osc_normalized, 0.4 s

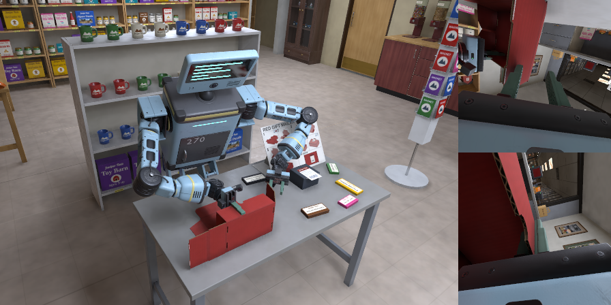R 579 -32 159, 99 14 4, -3 -1 100, 3. L 455 214 117, 79 -59 -14, 60 80 0, 40. Base. Camera 1467 -546 1014, -78 39 -49, 43 90 4

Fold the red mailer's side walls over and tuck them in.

[0.000, 0.000, 0.000, 0.000, 0.000, 0.000, 1.00, -0.032, -0.387, -0.044, 0.004, -0.009, 0.076, -0.16, 0.000, 0.000, 0.000]
